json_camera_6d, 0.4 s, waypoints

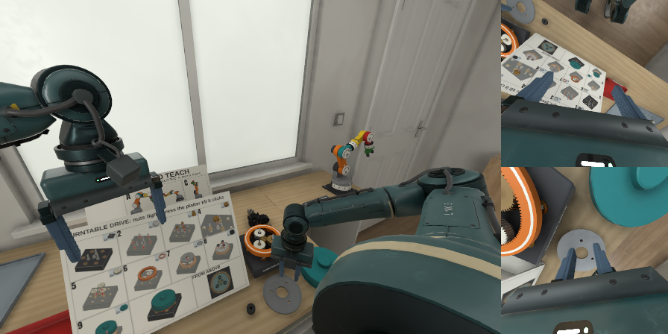R 117 322 554, 1 91 41, 95 12 -28, 32. L -210 106 302, 0 91 40, -74 27 -62, 110. Base. Camera 575, 0 -91 -40
{"right": {"position": [0.117, 0.322, 0.554], "rotation": [0.308, -0.391, 0.867, 0.951, 0.121, -0.283], "gripper": 0.032}, "left": {"position": [-0.210, 0.106, 0.302], "rotation": [0.675, 0.298, -0.675, -0.738, 0.273, -0.618], "gripper": 0.110}, "base": [0.000, 0.000, 0.000]}

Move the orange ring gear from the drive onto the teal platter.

{"right": {"position": [0.081, 0.248, 0.589], "rotation": [0.840, -0.222, 0.495, 0.542, 0.340, -0.768], "gripper": 0.032}, "left": {"position": [-0.210, 0.106, 0.302], "rotation": [0.675, 0.298, -0.675, -0.738, 0.273, -0.618], "gripper": 0.110}, "base": [0.000, 0.000, 0.000]}
